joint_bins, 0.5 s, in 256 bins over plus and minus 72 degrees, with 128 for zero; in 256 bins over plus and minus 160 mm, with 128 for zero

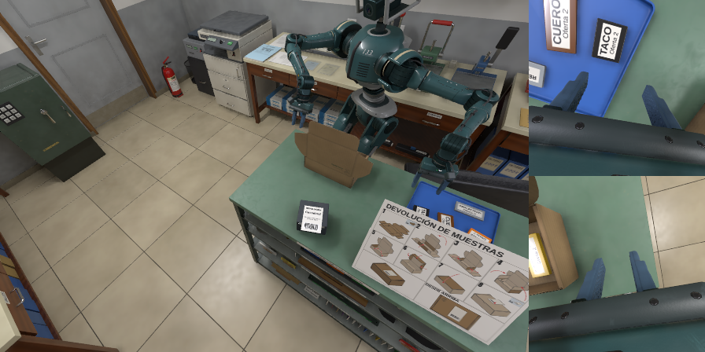R joints 98 6 -103 88 82 -66 54, 490 81 990, 30 17 -94, 52 -86 1, 36. L joints 104 124 -102 101 80 -80 20, 201 650 963, 15 11 -98, 66 -75 2, 78. Torso joints 432. Base. Camera 936 984 1786, -16 -62 -76, -93 36 -10

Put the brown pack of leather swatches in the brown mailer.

128 128 128 128 128 128 128 84 131 120 128 83 133 131 95 182 129 128 128 128
